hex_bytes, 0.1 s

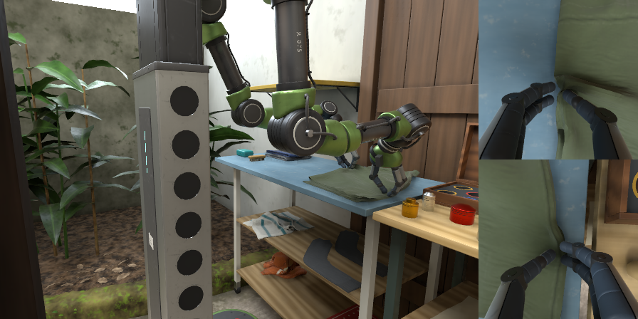R 459 251 862, 25 95 19, 61 0 -79, 6, tips 0 -12 145, 12 11 147, -12 10 146. L 451 232 1170, 28 95 16, 49 0 -87, 11, tips 0 15 146, 12 -13 146, -12 -13 147. Base. Camera 1073, 0 18 98, 100 0 0

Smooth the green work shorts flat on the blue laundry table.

800800800800800800EDC8008008008008008008008008007F57FB84A800800800EBC800800800800800800800800800800800800
